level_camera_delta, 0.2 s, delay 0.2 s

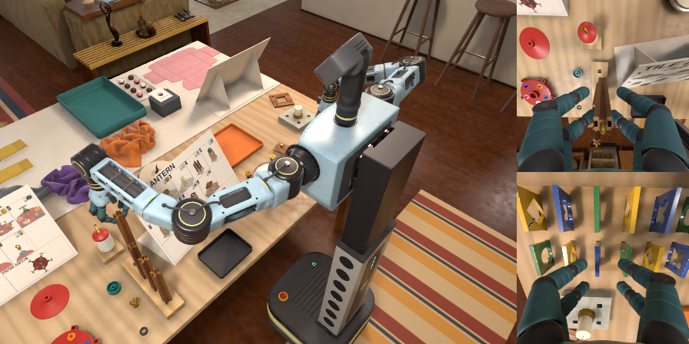R 290 1049 1298, 0 100 1, -67 0 -74, 40, tips 19 -28 131, 19 28 131, -19 28 131, -19 -28 131. L -430 862 656, 0 100 0, 69 0 73, 36, tips 19 26 131, 19 -26 131, -19 -16 130, -19 15 130. Base. Camera 1157, -1 72 69, 100 1 0

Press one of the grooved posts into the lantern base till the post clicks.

R500500500500500500499t500500500i500501500m500500500r500499500 L573495503499490499500t500500500i500500500m500516493r500484493 B500500500
